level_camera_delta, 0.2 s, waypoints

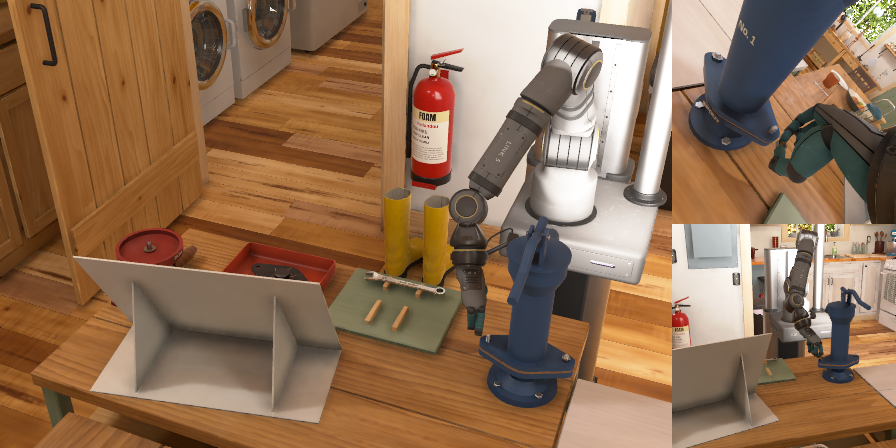R 233 949 1160, 11 99 1, -17 3 -99, 3, tips 14 28 90, 16 49 92, 6 37 53. Base. Camera 1035, -1 53 85, 100 2 0

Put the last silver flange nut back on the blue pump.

R512495480499517500497t501505498i501494497m500500500 B500500500
